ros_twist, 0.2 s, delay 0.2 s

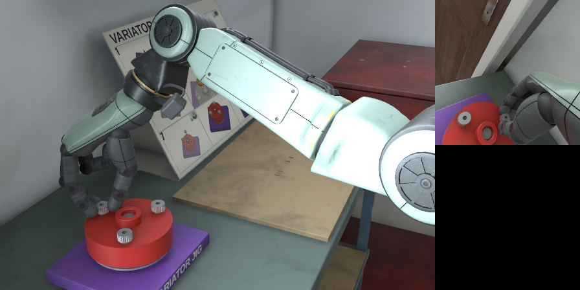R 679 -13 891, -1 0 -100, 86 51 -1, 10, tips 19 43 148, 31 72 149, 8 71 149, -14 49 74. Camera 238 451 1278, 44 -79 -43, -88 -48 0

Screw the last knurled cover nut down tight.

twist: {linear: {x: 0.002, y: 0.000, z: 0.000}, angular: {x: -0.02, y: 0.00, z: -1.24}}
gripper: {position: 0.000}
thumb: {thumb_x: 0.000, thumb_y: 0.000, thumb_z: 0.000}
index: {index_x: 0.000, index_y: 0.000, index_z: 0.000}
middle: {middle_x: 0.000, middle_y: 0.000, middle_z: 0.000}
ring: {ring_x: 0.000, ring_y: 0.002, ring_z: -0.007}
